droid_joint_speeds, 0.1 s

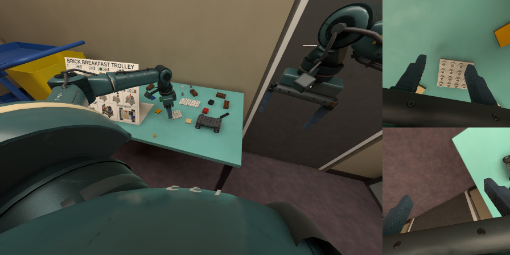R joints 102 13 -87 80 -80 98 -112, 480 -14 249, 0 0 -100, 0 100 0, 110. L joints 67 70 -75 86 83 -82 -23, 458 450 52, 0 -1 -100, 62 78 -1, 60. Torso joints 292. Base. Head 35 47. Camera 94 46 500, 56 39 -73, 58 -82 0

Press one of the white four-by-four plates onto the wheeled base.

[0.00, 0.00, 0.00, 0.00, 0.00, 0.00, 0.00, 0.00, 0.00, 0.00, 0.00, 0.00, 0.00, 0.00, 0.00, 0.46, 0.000, 0.000, 0.000, 0.00, 0.00, 0.00]
